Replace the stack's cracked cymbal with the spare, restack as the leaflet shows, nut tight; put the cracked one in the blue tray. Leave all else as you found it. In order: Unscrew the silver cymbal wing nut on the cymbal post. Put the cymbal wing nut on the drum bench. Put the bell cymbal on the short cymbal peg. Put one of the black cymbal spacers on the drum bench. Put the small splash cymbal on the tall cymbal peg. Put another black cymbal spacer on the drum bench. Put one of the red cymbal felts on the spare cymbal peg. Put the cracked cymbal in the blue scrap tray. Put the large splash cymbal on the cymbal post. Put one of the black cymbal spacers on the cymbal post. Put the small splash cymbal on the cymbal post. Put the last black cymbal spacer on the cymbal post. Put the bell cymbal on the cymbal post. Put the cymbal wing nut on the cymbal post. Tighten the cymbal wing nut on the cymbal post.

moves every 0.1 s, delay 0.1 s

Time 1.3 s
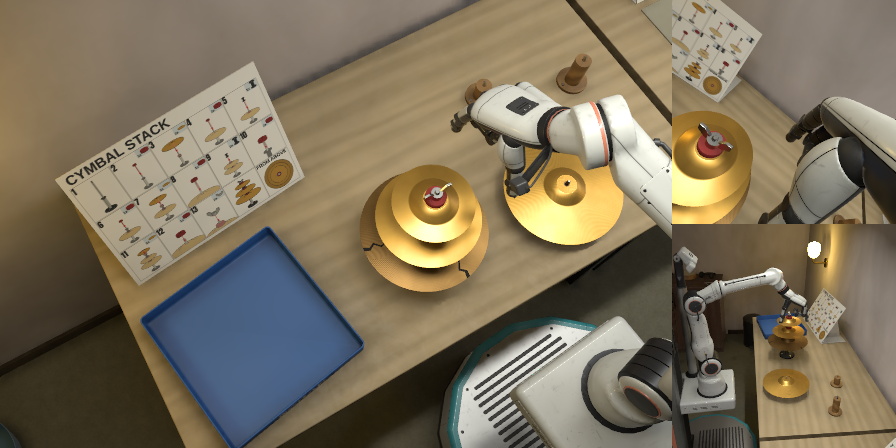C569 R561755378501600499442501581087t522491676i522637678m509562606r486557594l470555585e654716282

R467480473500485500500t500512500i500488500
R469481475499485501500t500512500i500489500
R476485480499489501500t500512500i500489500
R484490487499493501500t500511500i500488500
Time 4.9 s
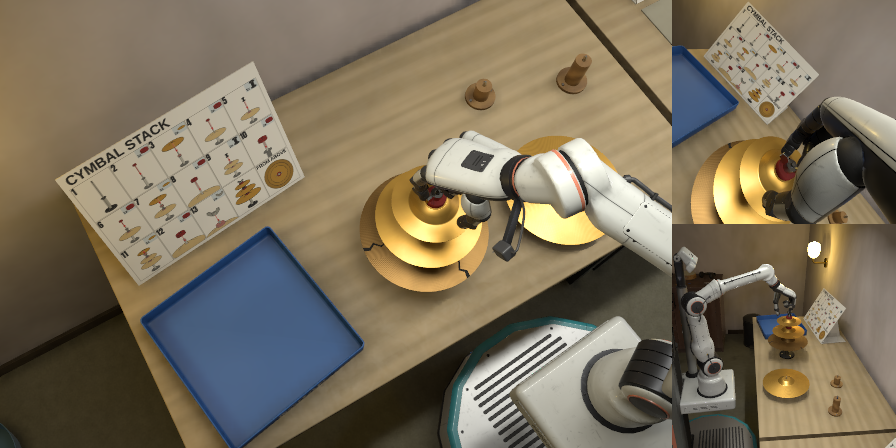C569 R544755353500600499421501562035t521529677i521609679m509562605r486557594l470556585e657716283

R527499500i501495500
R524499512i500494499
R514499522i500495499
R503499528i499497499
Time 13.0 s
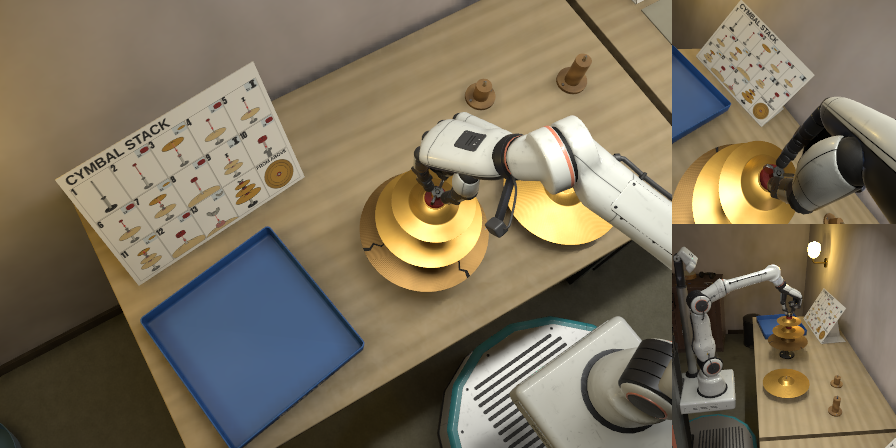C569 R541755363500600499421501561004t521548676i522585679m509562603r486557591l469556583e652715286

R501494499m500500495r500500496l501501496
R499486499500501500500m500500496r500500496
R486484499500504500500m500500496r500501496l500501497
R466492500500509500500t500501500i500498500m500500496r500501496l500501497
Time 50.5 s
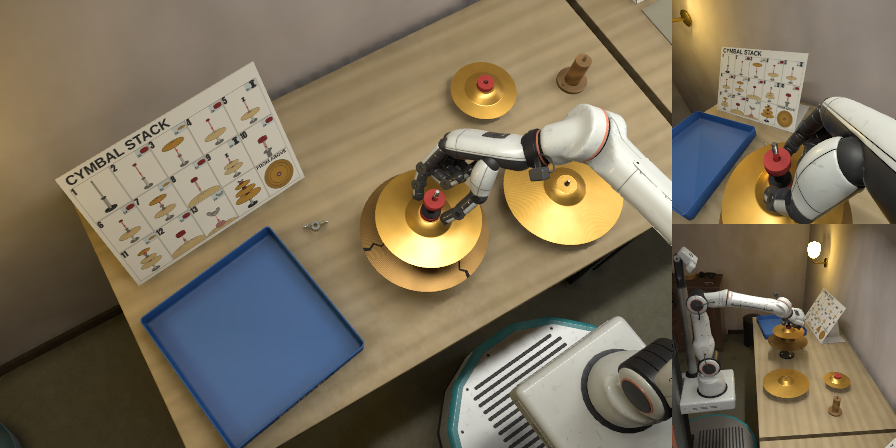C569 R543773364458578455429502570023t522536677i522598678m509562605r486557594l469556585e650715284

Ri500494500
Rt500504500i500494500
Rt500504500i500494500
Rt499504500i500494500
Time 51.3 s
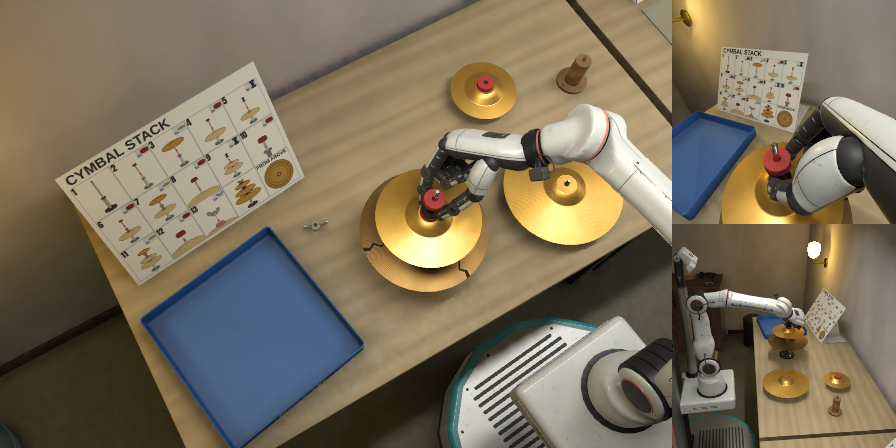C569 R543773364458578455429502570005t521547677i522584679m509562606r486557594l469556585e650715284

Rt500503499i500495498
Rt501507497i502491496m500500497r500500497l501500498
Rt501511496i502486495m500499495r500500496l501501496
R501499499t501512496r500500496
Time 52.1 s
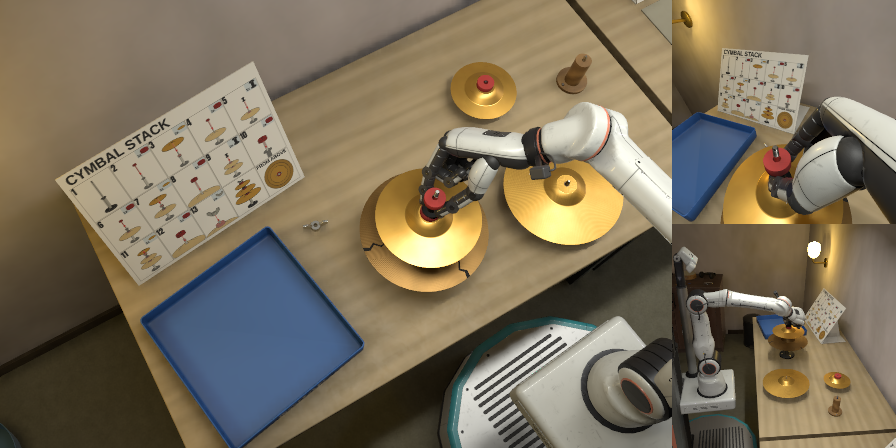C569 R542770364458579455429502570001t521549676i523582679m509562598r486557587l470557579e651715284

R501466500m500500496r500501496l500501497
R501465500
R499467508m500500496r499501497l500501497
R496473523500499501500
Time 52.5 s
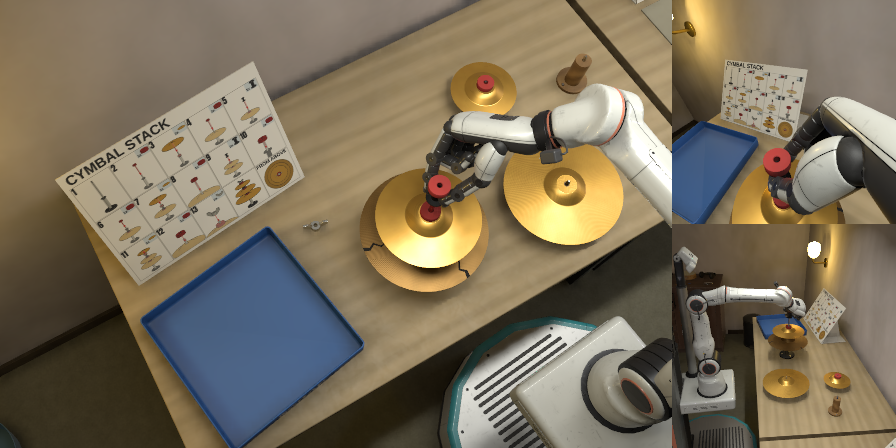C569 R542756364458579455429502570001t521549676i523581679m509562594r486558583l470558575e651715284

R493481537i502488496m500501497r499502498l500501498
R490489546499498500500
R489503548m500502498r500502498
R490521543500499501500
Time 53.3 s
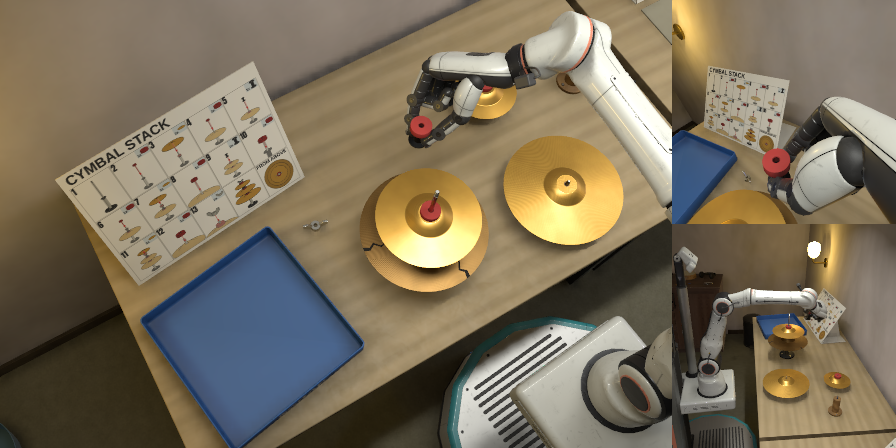C569 R535761393460578453426502567003t521548676i523581678m509564589r486561579l469560572e636718312

R494550518501499500500
R495549517
R495551517
R494550517500500501500
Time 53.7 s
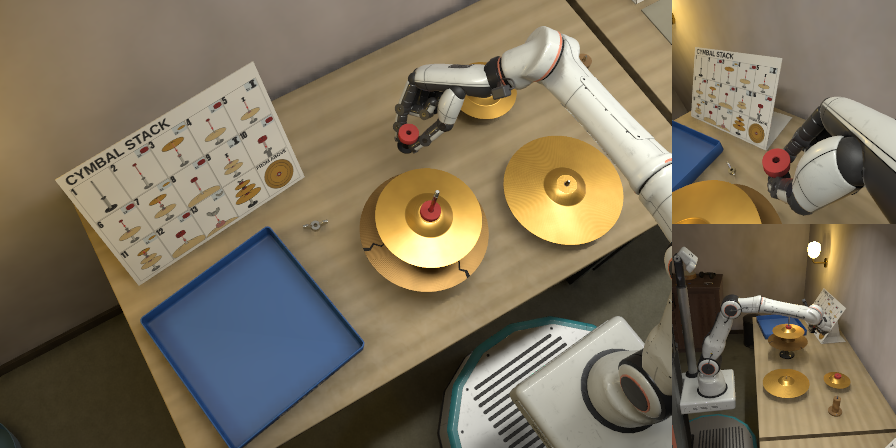C569 R533782401461578452424502565003t521548676i523581678m509564589r486561579l469560572e632722321

R494550517500499501500
R494549517
R494549517501500500500
R495547516501500500500
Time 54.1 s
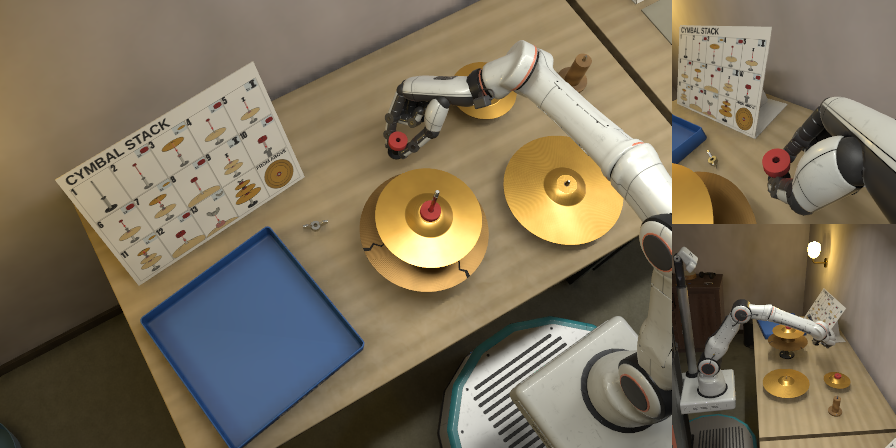C569 R530804409461578451423502564003t521548676i523581678m509564589r486561579l469560572e627728332

R497542512
R499534506
R500525502
R501516500
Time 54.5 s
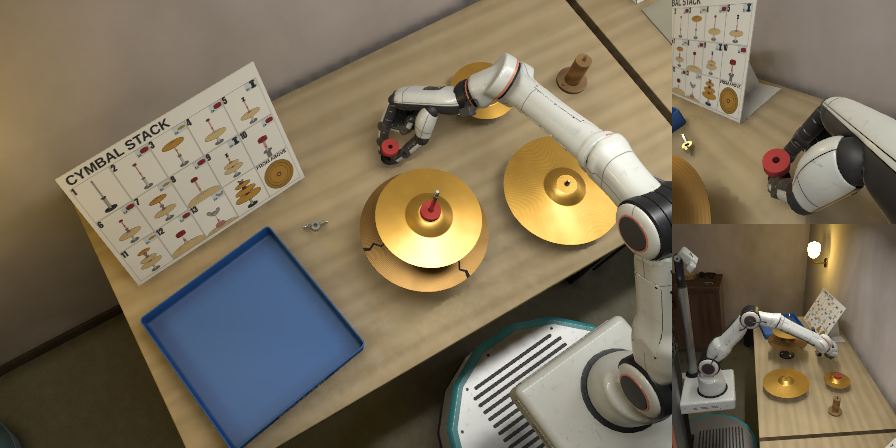C569 R528822414462578450422502563003t521548676i523581678m509564589r486561579l469560572e623735341

R501508499
hold
R501500499
hold
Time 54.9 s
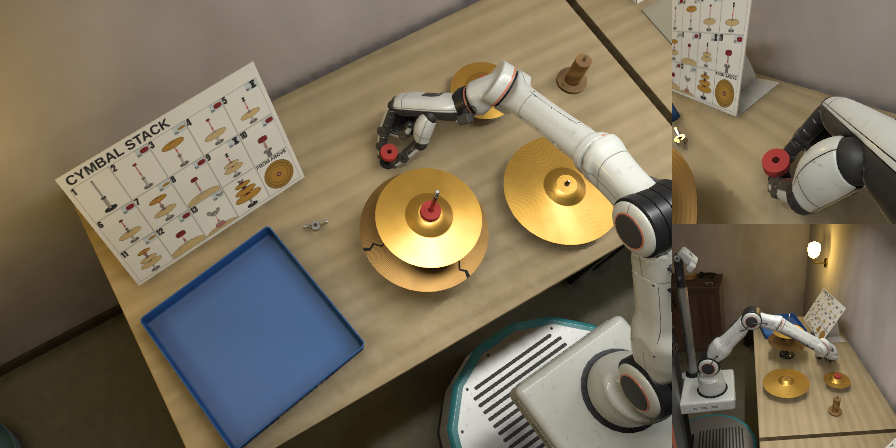C569 R528826414461578451423502564003t521548676i523581678m509564589r486561579l469560572e622736342

hold
Rt501507498i501494498
Rt500501500i499500500
Rt500499500i500501500
Rt500498500i500501500
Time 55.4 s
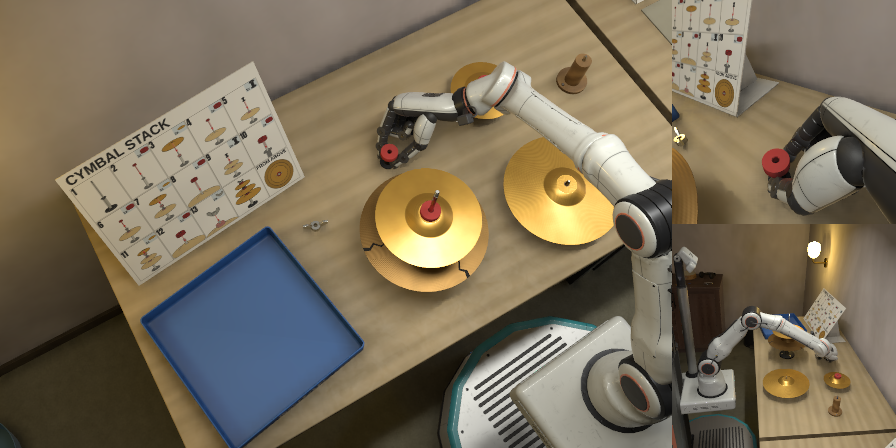C569 R528826414461578451423501564004t521548676i523581679m509564589r486561579l469560572e622736342

Rt500498500i500502500
Rt500497500i500503500
Rt500492500i499511499m500498506r500498505l501498504
Rt500487500i498515499m500499505l500498504
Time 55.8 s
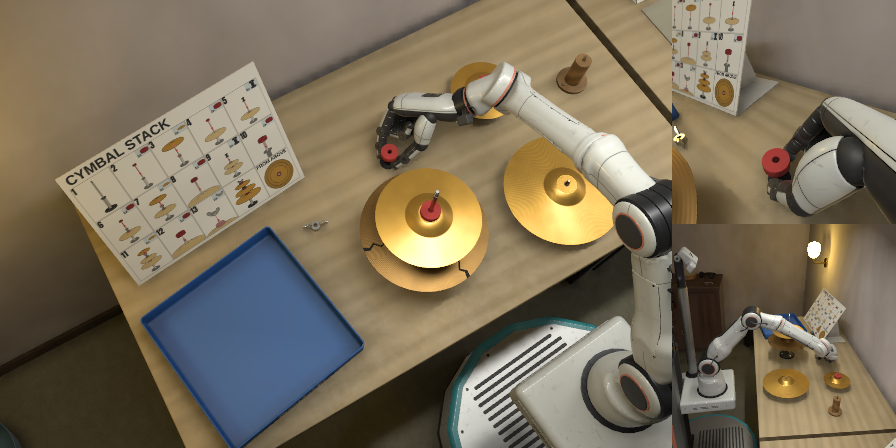C569 R528827414461578451423502564008t521545676i523584679m509564589r486561579l469560572e622736342

Rt500488500i499514500m500499511r500496506l501497508
Rt500494500m500500506r500499507l500499505
Rt500499500m499501505r500499506l500500504
Rt500501500m499500503r500501505l500500502
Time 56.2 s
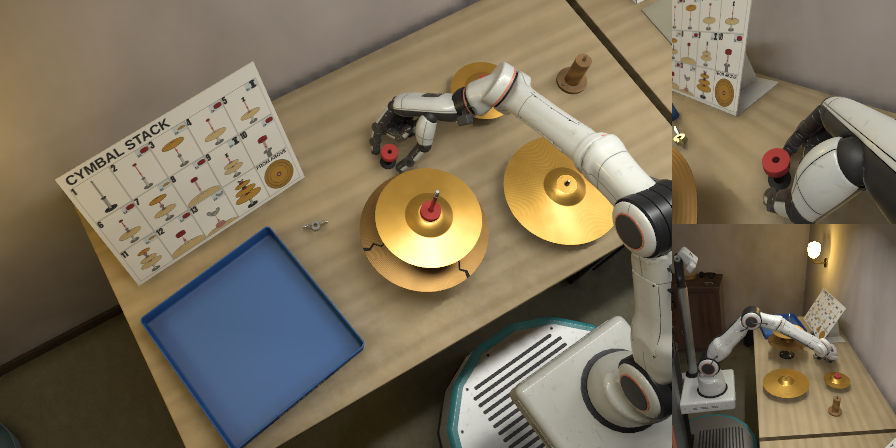C569 R528827414461578451423502564028t521532676i522600678m509562599r486557587l469556580e622736342

R502495502m500500503r500500503l501500502
R506489506m500500503r500500503l501500502
R510480511m500500503l501500502
R513474515l500499502
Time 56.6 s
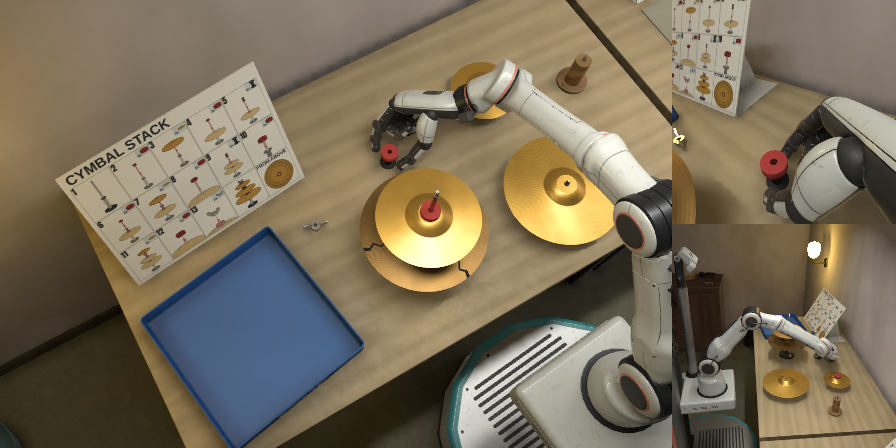C569 R529825415461578451423502564028t521533676i522601678m509562603r486557593l469557583e623736342

R512474515
R509481510500499500500m500500501
R506489506l501500500
hold
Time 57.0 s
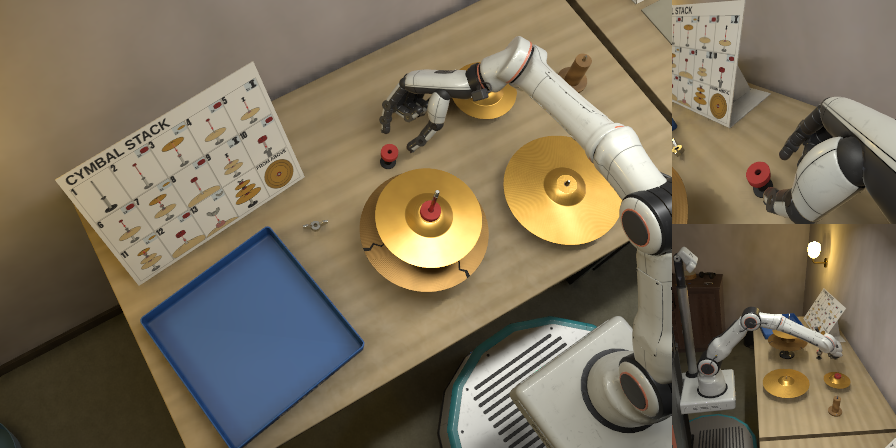C569 R534815421461578451423501564028t521533676i522601678m509562605r486557594l469556585e625736343

hold
hold
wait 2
R500498499
hold
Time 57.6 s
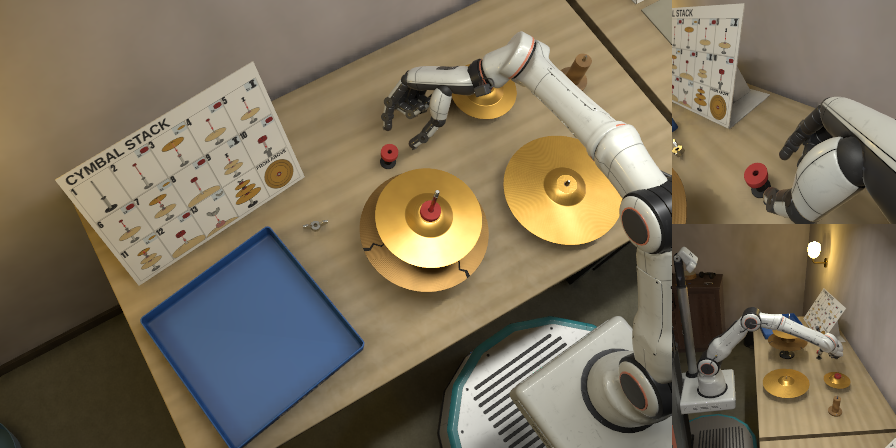C569 R534814422461578451423501563028t521533676i522601678m509562605r486557594l470556584e625736343

hold
R501499499
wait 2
Rt500495501i500506501m500500505r500500501
Rt500481503i500522503m499505529r500497516l501497508
Rt501468502i501536501m497534560r498510552l501500536
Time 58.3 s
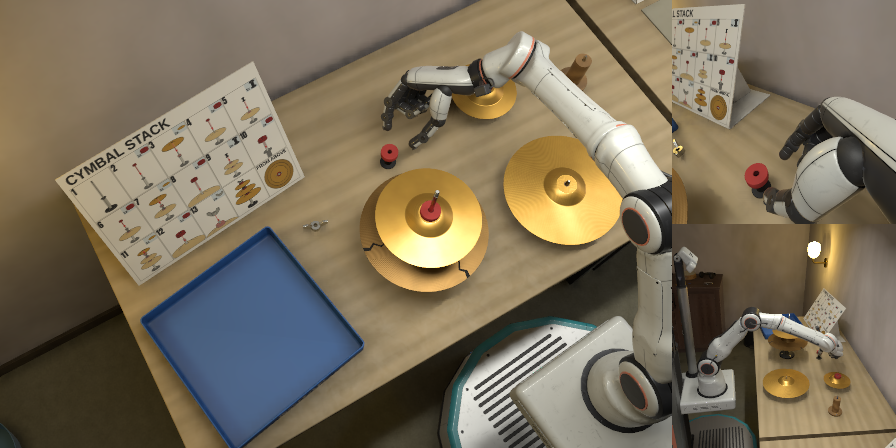C569 R534814422461578451423501563029t521532677i522603679m509562606r486557594l470556584e625736343

Rt500461497i507535497m496566560r496564575l496533564
Rt500471496i508523496m499577537r496586556l488582553
Rr499567520l490585520
R501499499m501523501r501528500l496548496
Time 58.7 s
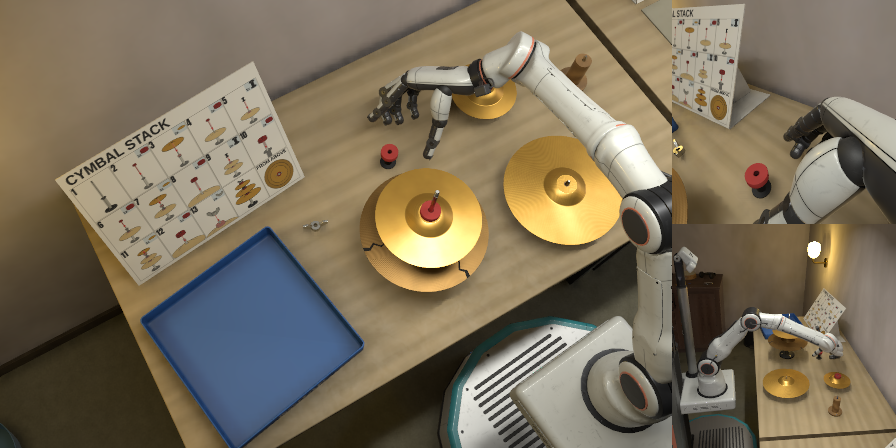C569 R534814422461578451423501563123t521490676i528642679m505626677r482614674l465593653e625736343

Rm500507499r500515498l500515494
Rl500507496
hold
hold
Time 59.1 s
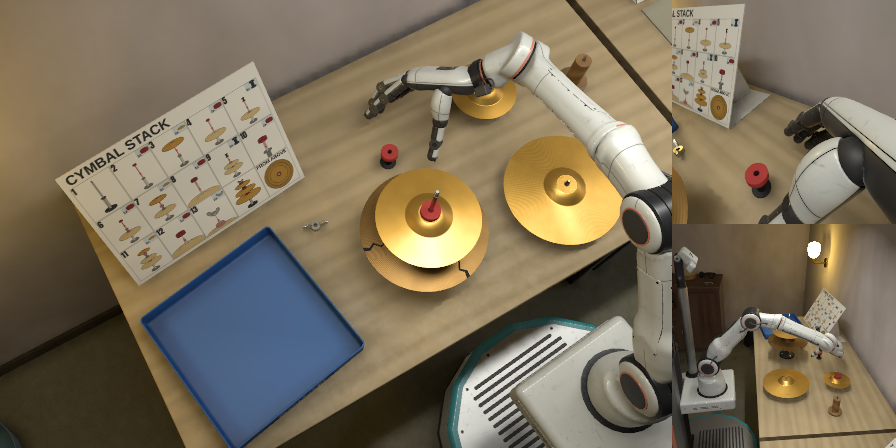C569 R534814422461578451423501563136t521484675i530648677m506649678r482648673l461643648e625736343

hold
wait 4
R507494496497503500500t500508501i500494501m500498500r500498500l500497502
R514488492493506499500t500513502i500488501m500492500r500493500l500493504
R520483489490509498500t500516501i500485501m500488500r500489500l500490505
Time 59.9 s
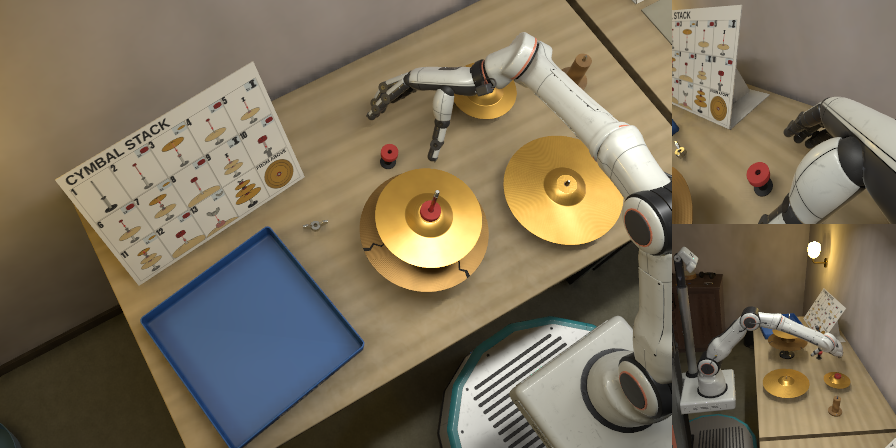C569 R536812420460577450425504566135t521489676i530644678m506648678r482648673l461642648e626735342

R522482487488511498500t500513500i500488500m500488500r500489500l500491504
R522481485487512498500t500511500i500488500m500488500r500489500l500490504
R521482485486511497500t500512500i500489500m500488500r500489500l500490503
R520485485486511497500t500514500i500488500m500488500r500489500l500490501
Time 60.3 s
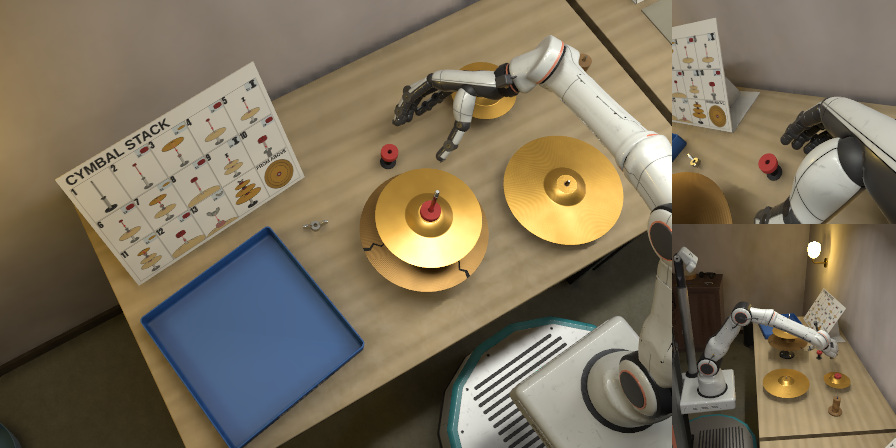C569 R544804414452568444437519576100t521507677i530626678m506631678r482633673l461629654e631728334

R519486485486511497500t500511500i500488500m500488500r500489500l500489500
R518486485487511497500t500509500i500488500m500488500r500488500l500490499
R517487486487511497500t500509500i500488500m500488500r500488500l500489500
R516488486486511497500t500508500i500488500m500488500r500488500l500488500
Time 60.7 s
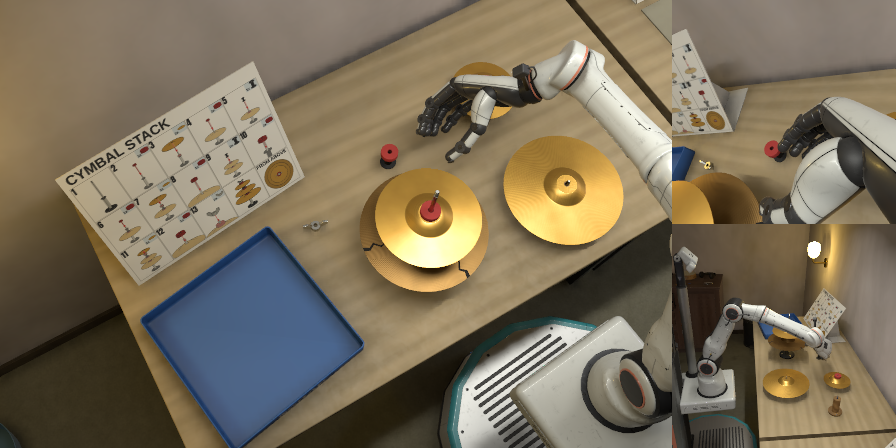C569 R552798408444558441453537580070t521521677i530610678m506615678r482617673l461613655e636723326

R516489486486511497500t500509500i500495500m500488500r500488500l500494500
R515490486486511497500t500509500i500495500m500489500r500488500l500495500
R514490486486511497500t500501500m499500500l500497500
R514491485487511497500t500499500m500499500r500498500l500498500
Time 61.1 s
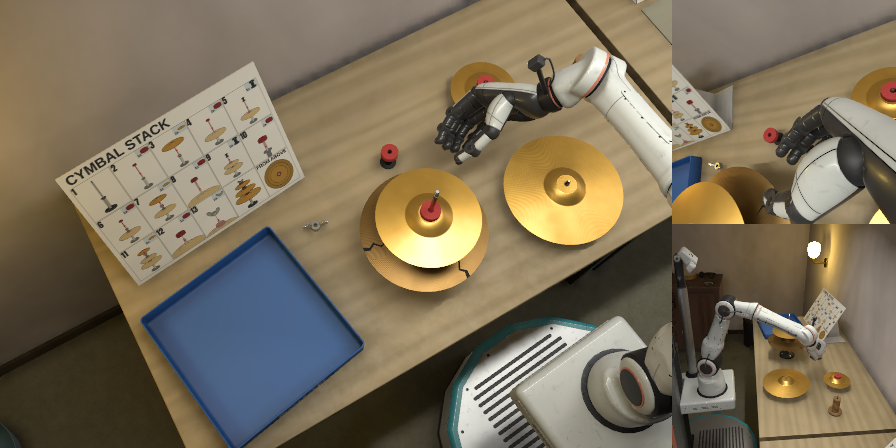C569 R558793402435547441470555578047t521532677i530600678m506600678r482602673l461604655e639720318

R513491485487511497500t500499500r500498500l500499500
R513491485486511497500t500506499i500498499m500497499r500499500
R513492486486511497500t500503500i500499500m500498500
R513493486486511497500t500502500i500499500m500499500
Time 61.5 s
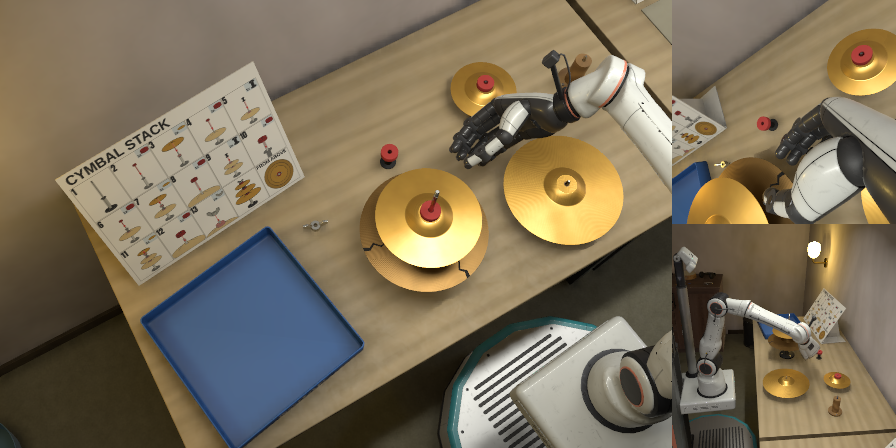C569 R563789396426538445486571569044t521534676i530598678m506600677r482599673l461602655e642717309

R511492486487511498500t500505499i500497500m500499500
R511493485487511498500t500502500i500499500
R511493485486511497500t500499500i500501500m500499500
R511493485486511497500
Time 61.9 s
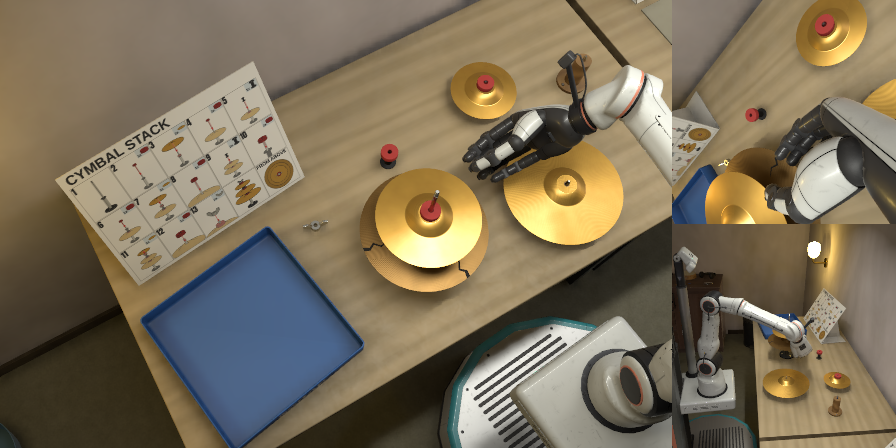C569 R567785390417530453500584554040t521537676i530596678m506599677r482599673l461602655e644716301

R510493486487510498500t500499500
R509494486486510498500
R509494486486511497500
R509494485486511497500
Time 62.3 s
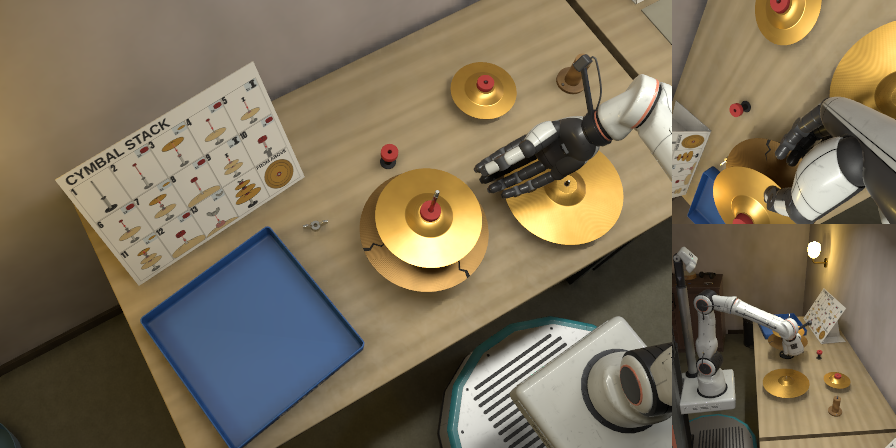C569 R571782385410524463511593535042t521535676i530598678m506598678r482599673l461602655e646715294

R509494485487511498500
R508495487488510498500
R507495489489508498500
R504496492492505498500
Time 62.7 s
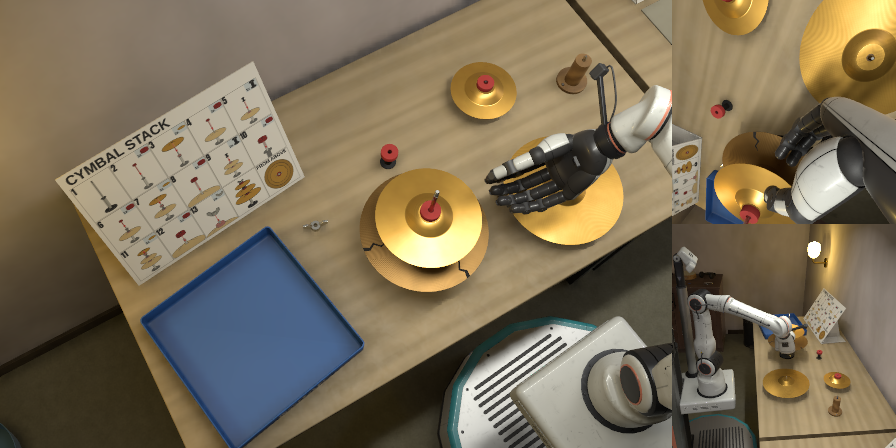C569 R575780379406521475518597514042t521535676i530598678m506598678r482599673l461602655e647715286

R503498495495503499500
hold
hold
R500499500
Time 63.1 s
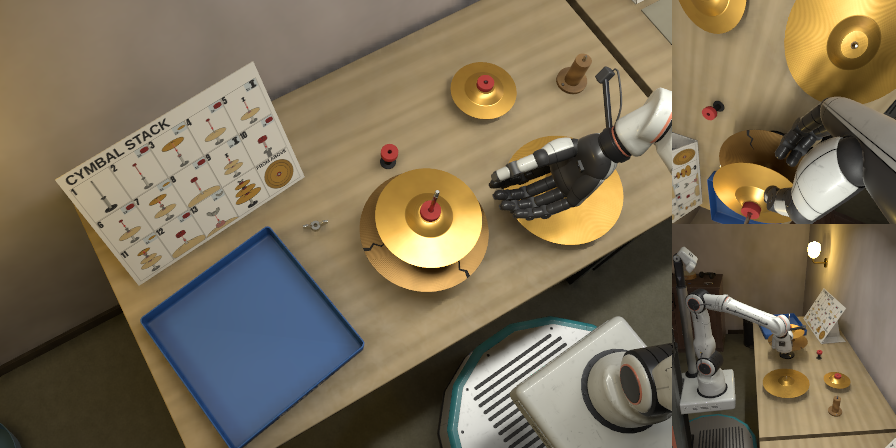C569 R576779378405521478520598507042t521535676i530598678m506598678r482599673l461602655e648715283

hold
R499500499
R490504497
R481508495
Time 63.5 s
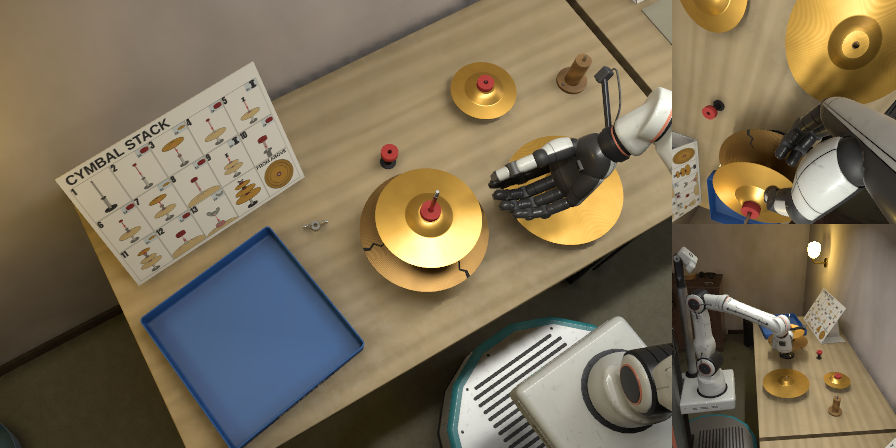C569 R575779377405521478520598507042t521535676i530598678m506598678r482599673l461602655e648715284

R476507493
R476503493
R478499494502500501500
R480496495503500502500
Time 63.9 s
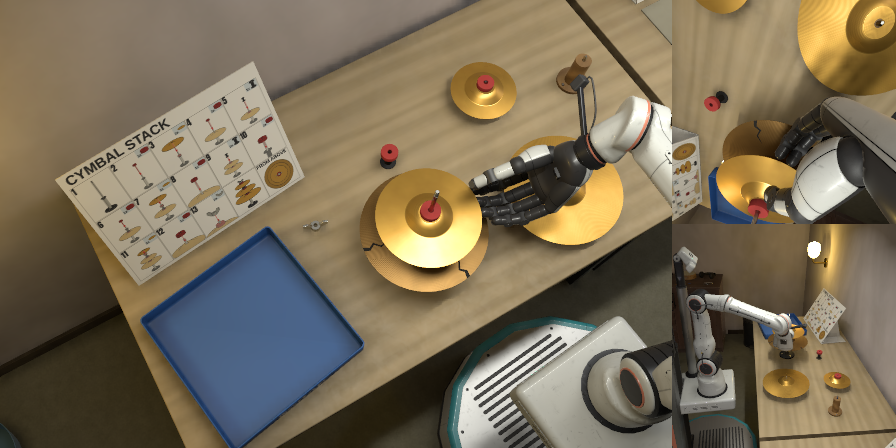C569 R564782375405521477520598507042t521535676i530598678m506598678r482599673l461602655e648715284

R482494496504499503500
R482494496504499503500
R484495496503500503500
R487495496503500503500
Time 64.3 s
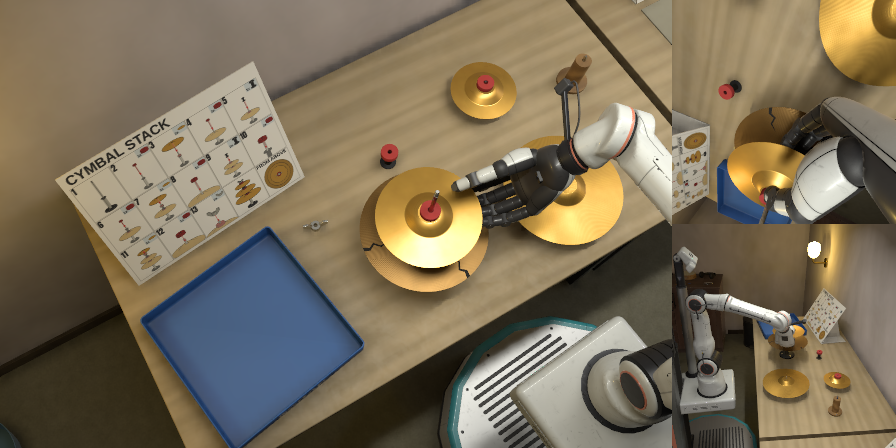C569 R556780373404518477516598513042t521535676i530598678m506598678r482599673l461602655e649715284

hold
R499498500
hold
Ri501500500
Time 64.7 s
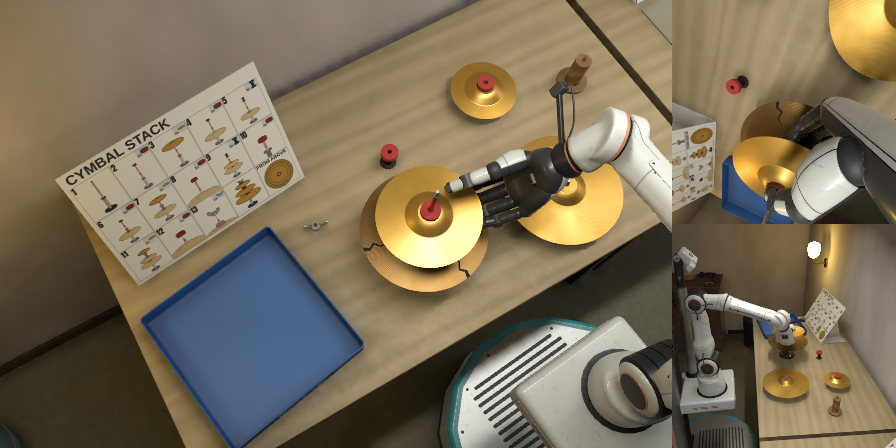C569 R553779373404517477514598515042t521535676i530598678m506598678r482599673l461602655e650715283

hold
hold
Ri500499500
R501500500
hold
Ri499499500
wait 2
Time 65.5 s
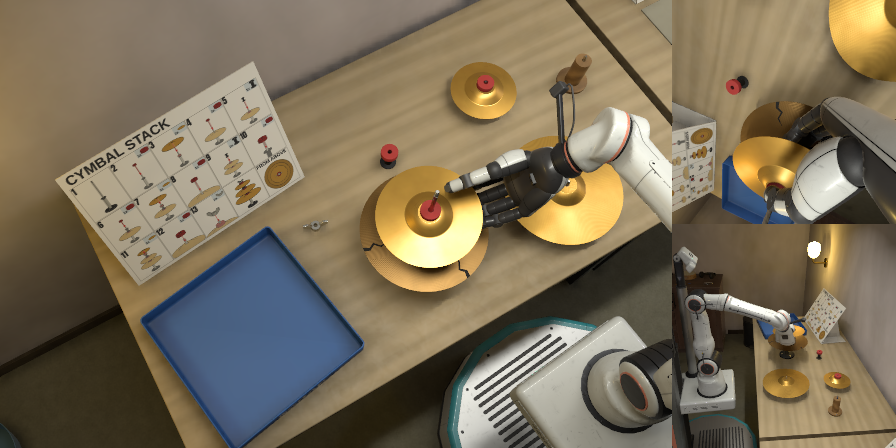C569 R553779373404517477514598515042t521535676i530599678m506598678r482599673l461602655e650715283

Rt500510501
Rt503525495
Rt504529491
Rt505529489
Rt505527486
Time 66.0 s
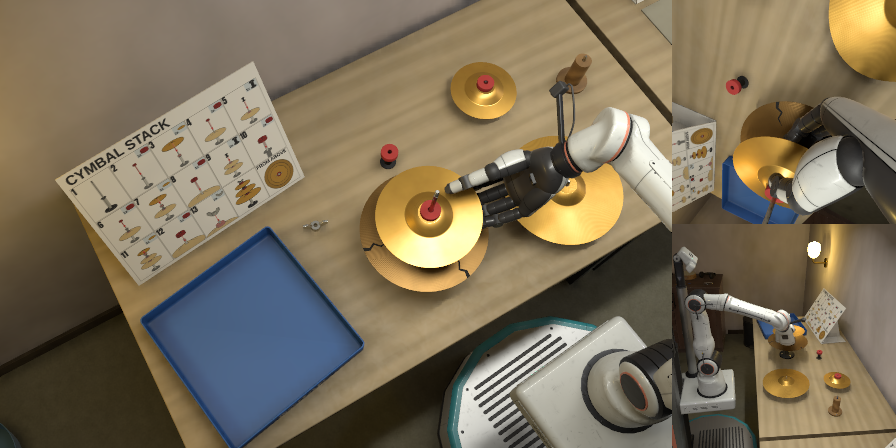C569 R553779373404517477514598515019t524558672i530598678m506598678r482599673l461602655e650715283

Rt506525484
Rt505524482
Rt505522480
Rt504520479
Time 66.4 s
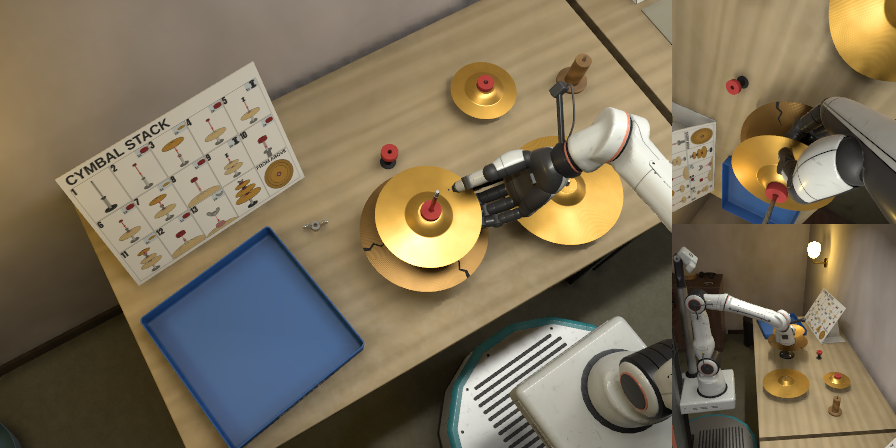C569 R553779373404517477514598515000t531588655i530602679m506599678r482599673l461602655e650715283

Rt502518483i500492499m500498500
Rt501515487
Rt501512489i500489499
R501499500i500490499
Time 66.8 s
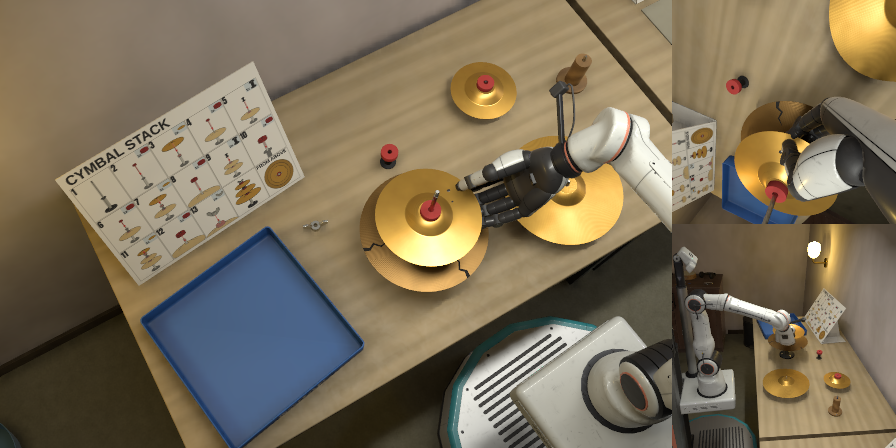C569 R553779373404517477514598515000t533596648i529607679m506602679r482600673l461602655e650715283

R502494499502500502500
R503486499503500504500
R502476499
R501468499
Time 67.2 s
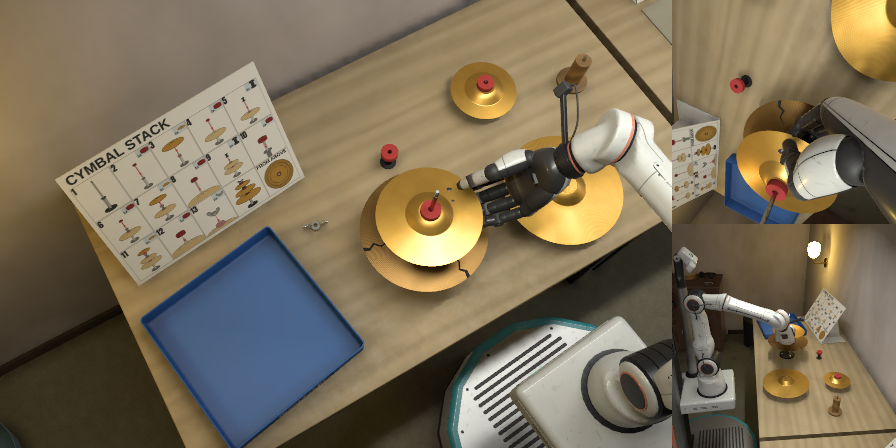C569 R554776372404515478511598517000t533596648i529608679m506603679r482601673l461602655e650716281

R500465499
R500465500
R500466500500499501500
R501466500
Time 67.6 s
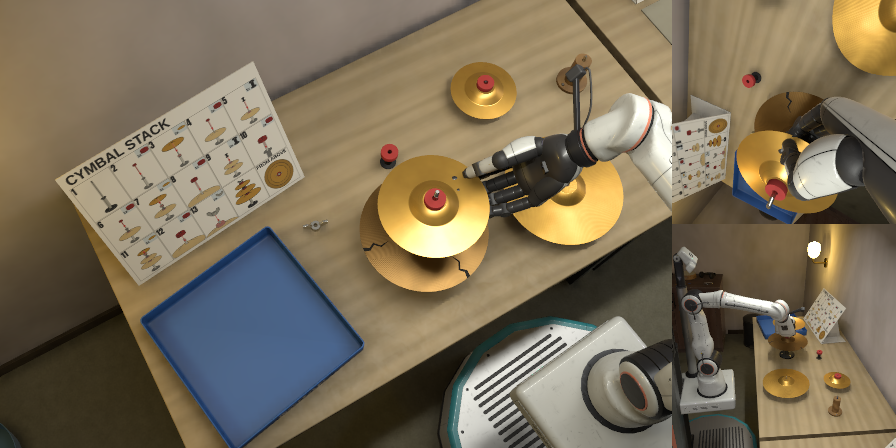C569 R554762372404515478511598518000t533597648i529608679m506603679r482601673l461602655e651716279

R502467502500500501500
R505467506500502501500
R516474518500507501500
R527480530499511502500
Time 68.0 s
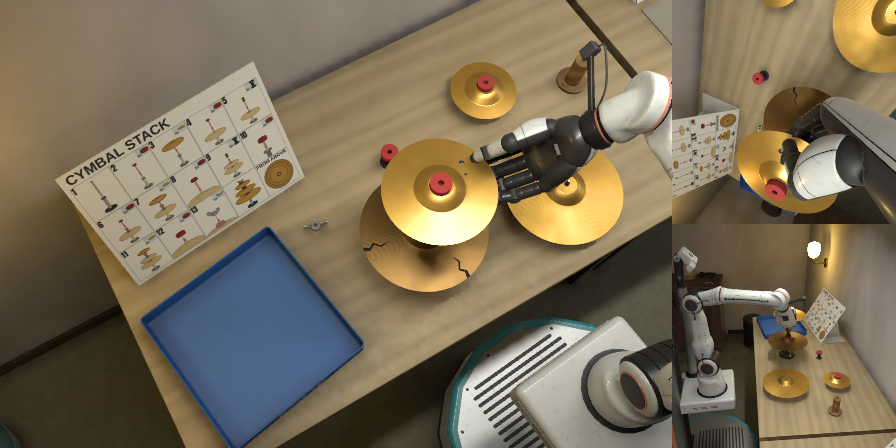C569 R555748374403516479512598518000t533597648i529608679m506603679r482601673l461602655e651716279

R533485537499514502500
R533489539500515501500
R534496538500514501500
R534504536500513501500
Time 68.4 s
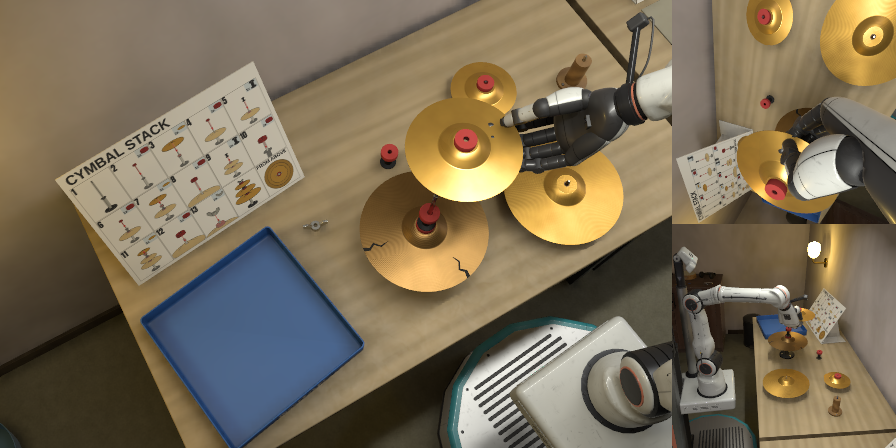C569 R568741389401515498515598515000t533597648i529608679m506603679r482601673l461602655e649716280

R535513535500513501500
R534520533500512501500
R533526531500511501500
R533528530500511500500
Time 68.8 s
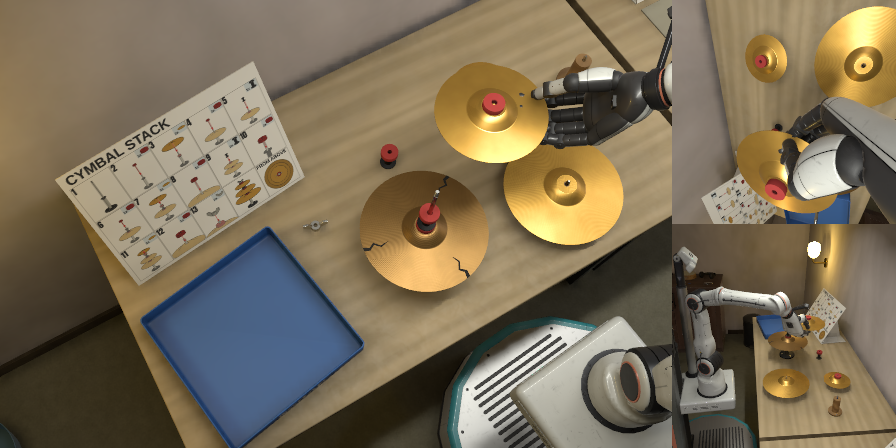C569 R583746405402515516517598512000t533597648i529608679m506603679r482601673l461602655e647715283

R533529530500511500500
R533529530500510500500
R532528529500510500500
R532528529500511500500
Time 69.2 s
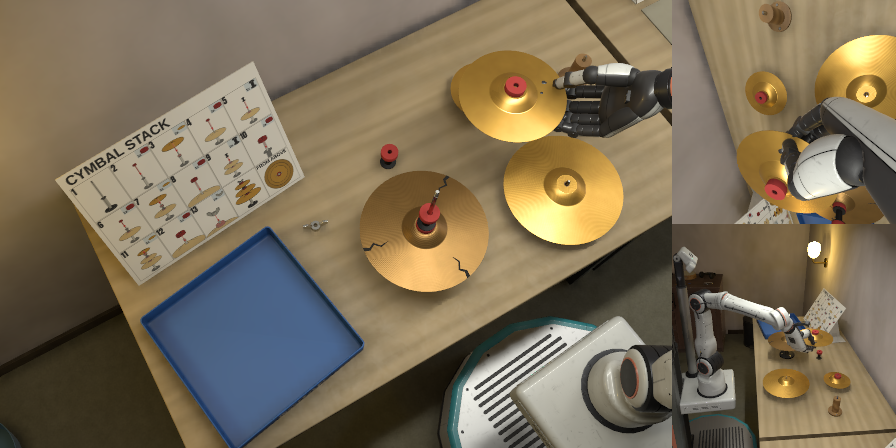C569 R597758419406514530518598510000t533597648i529608679m506603679r482601673l461602655e647715288

R531528528500511500500
R532529529500511500500
R532528529500510500500
R531528529500510500500
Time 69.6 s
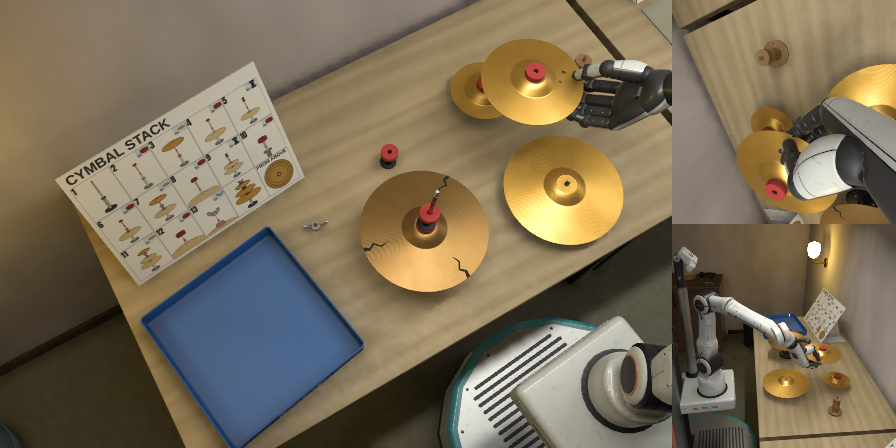C569 R612771433411514543520598508000t533597648i529608679m506603679r482601673l461602655e647715296

R531528529500511500500
R532528529500511500500
R529525526500510500500
R525522523500509500500
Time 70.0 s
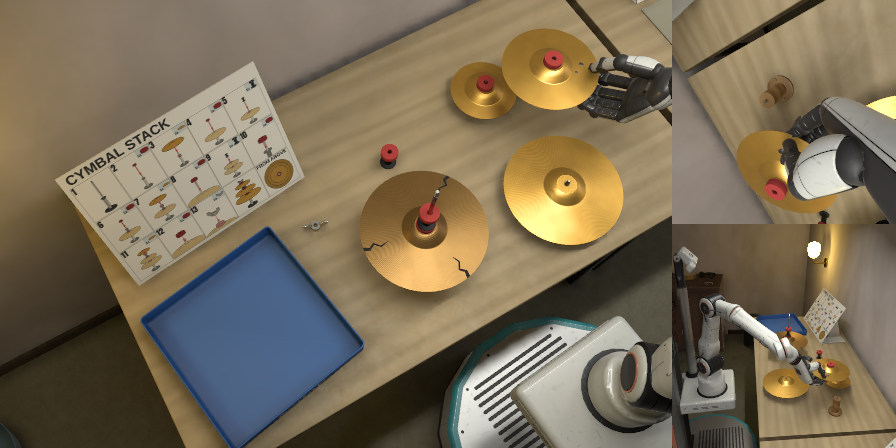C569 R626784446418515555520598505000t533597648i529608679m506603679r482601673l461602655e650716306

R517516516500507500500
R511510509500504500500
R505503504500503500500
hold
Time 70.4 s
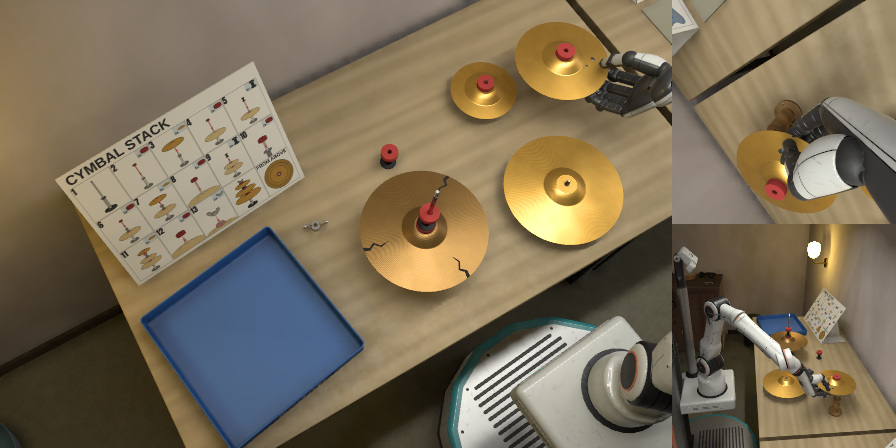C569 R635791454423515562521598503000t533597648i529608679m506603679r482601673l461602655e652718313

hold
hold
R500499499
hold
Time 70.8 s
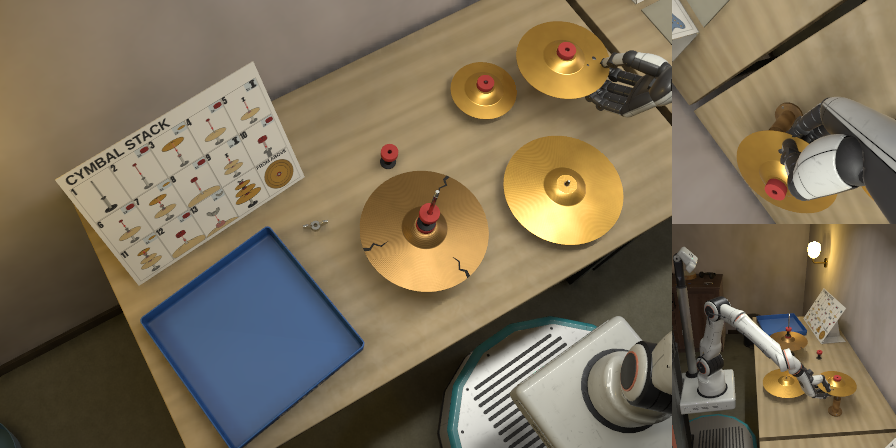C569 R635792455424515563521598502000t533597648i529608679m506603679r482601673l461602655e652718313

hold
R499499498
R499499498501500501500
hold
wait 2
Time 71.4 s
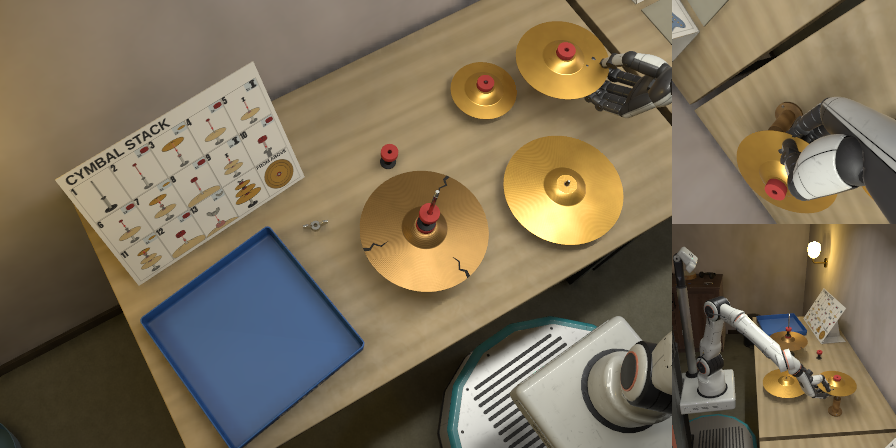C569 R635792455424514564521598503000t533597648i529608679m506603679r482601673l461602655e652718312

R511502500
R522506503
R531512509501499501500
R532515513502499501500
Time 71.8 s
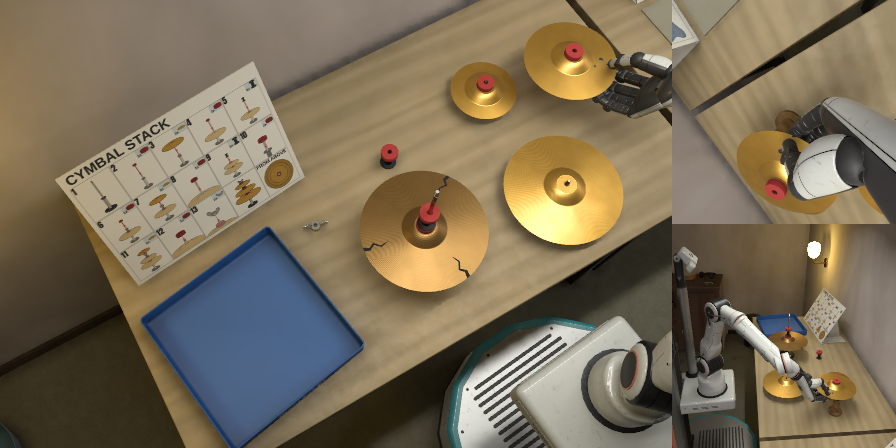C569 R641794456424514563521598503000t533597648i529608679m506603679r482601673l461602655e653719314

R525516512
R516514509501501500500
R507512504
R501509500
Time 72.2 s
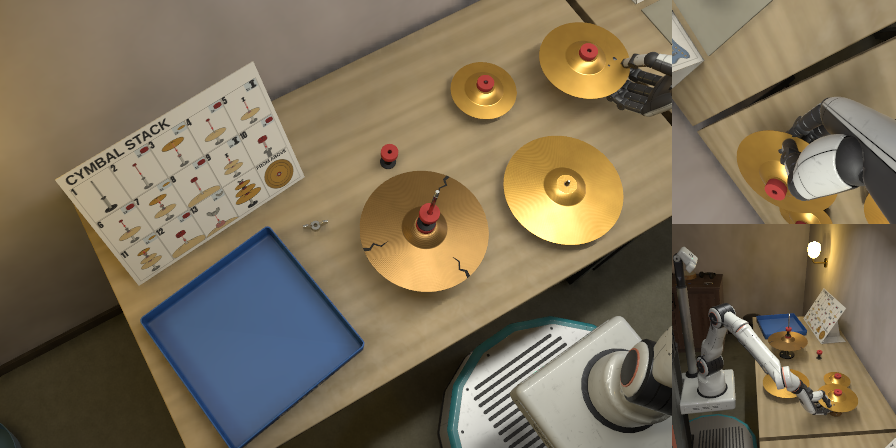C569 R651801461423513563521598505000t533597648i529608679m506603679r482601673l461602655e658722323

R499509499
R499509499
R500508499
R500506498
